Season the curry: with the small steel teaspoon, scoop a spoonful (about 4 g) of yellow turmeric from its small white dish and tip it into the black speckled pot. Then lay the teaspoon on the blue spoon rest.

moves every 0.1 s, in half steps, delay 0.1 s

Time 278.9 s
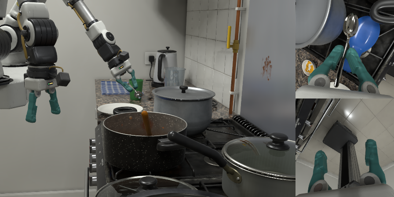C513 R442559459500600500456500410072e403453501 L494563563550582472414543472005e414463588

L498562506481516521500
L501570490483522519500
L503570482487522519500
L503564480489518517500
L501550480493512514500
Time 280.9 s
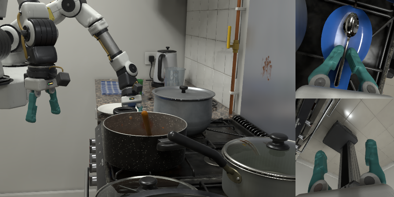C513 R442559459500600500456500410072e403453501 L496591555517585450402510484005e435487586

hold
hold
hold
hold
L496492502
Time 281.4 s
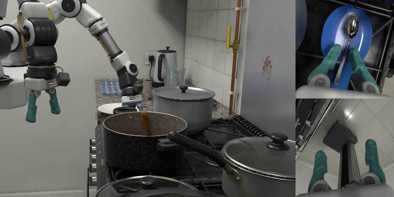C513 R442559459500600500456500410072e403453501 L496591555517585450402510484014e435487586

L496480502
L496462508502498500500e483474491
L495444520508498500500e473462486
L492434531512498501500e467456486
L492430535512498503500e465456488
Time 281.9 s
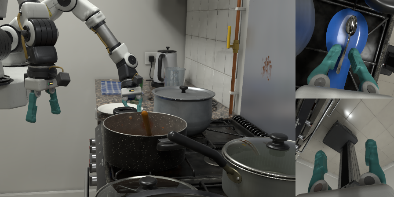C513 R442559459500600500456500410072e403453501 L495580558517587454402511483014e430480584

L492430535514498503500
L494430534514498503500
L494446526510500501500
L495472514506500502500
hold
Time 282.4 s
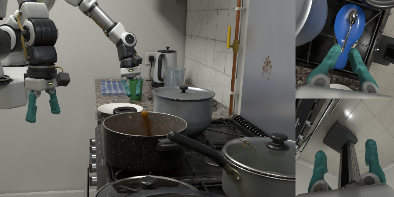C513 R442559459500600500456500410072e403453501 L494566565517591462402511483014e422471583

hold
hold
hold
hold
hold
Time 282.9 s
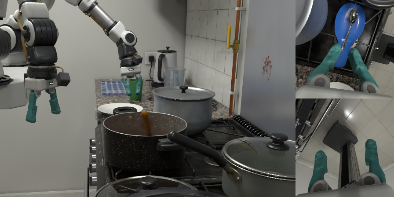C513 R442559459500600500456500410072e403453501 L494566565516592463402511483014e422471583

hold
hold
hold
hold
hold
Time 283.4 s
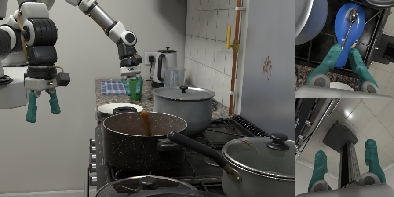C513 R442559459500600500456500410072e403453501 L494566565516592463402510483014e422471583

hold
hold
hold
hold
hold
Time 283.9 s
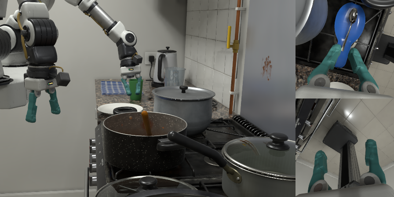C513 R442559459500600500456500410072e403453501 L494566565516592463402511483014e422471583

done
